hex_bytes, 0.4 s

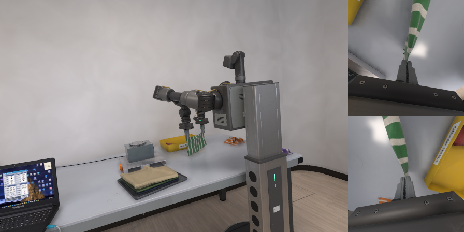R 221 380 1803, 0 100 -1, -78 1 62, 3. L 68 379 1612, 0 100 0, 78 0 -62, 3. Base. Camera 545, -1 12 99, 99 11 0

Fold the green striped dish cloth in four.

80A9FC8267E07FD6B0F5C7FD74382682E7F96BEF60800800800
